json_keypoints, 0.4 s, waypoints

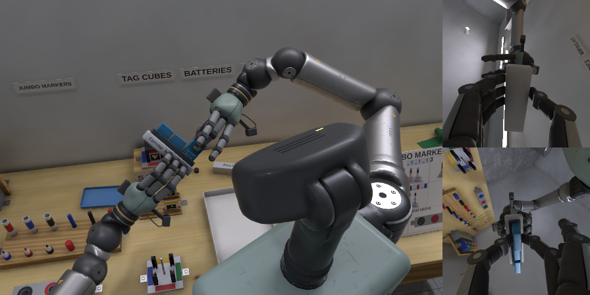R 447 -65 475, -15 89 -43, -79 15 59, 6, tips 0 -12 144, 23 78 145, 0 12 146, -23 83 143. L 451 0 454, 5 -86 51, 79 -28 -55, 33, tips 0 27 145, 23 -24 146, 0 -24 146, -23 -24 146. Base. Camera -73 247 1071, 57 -42 -71, -59 -81 1
{"right": {"points": [465.4, -171.2, 526.8, 457.6, -66.6, 467.1, 436.8, -62.5, 482.8], "thumb": [0.0, -11.8, 144.1], "index": [23.0, 78.2, 145.2], "middle": [0.0, 12.2, 145.8], "ring": [-23.0, 82.8, 143.3]}, "left": {"points": [445.2, 103.2, 393.2, 471.7, -7.4, 439.9, 429.6, 7.7, 469.0], "thumb": [0.0, 27.4, 144.6], "index": [23.0, -23.7, 146.3], "middle": [0.0, -23.8, 146.2], "ring": [-23.0, -23.8, 146.3]}, "base": [0.0, 0.0, 0.000]}

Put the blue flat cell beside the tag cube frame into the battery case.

{"right": {"points": [464.3, -154.9, 516.6, 453.9, -50.1, 458.2, 438.1, -46.9, 470.1], "thumb": [0.0, 10.4, 132.4], "index": [23.0, 77.9, 145.4], "middle": [0.0, -21.8, 124.9], "ring": [-23.0, 83.0, 143.2]}, "left": {"points": [445.7, 102.8, 393.9, 466.0, -6.0, 444.1, 435.8, 5.0, 465.4], "thumb": [0.0, -7.5, 128.6], "index": [23.0, -3.3, 139.0], "middle": [0.0, -3.7, 139.1], "ring": [-23.0, -6.6, 141.0]}, "base": [0.0, 0.1, 0.000]}
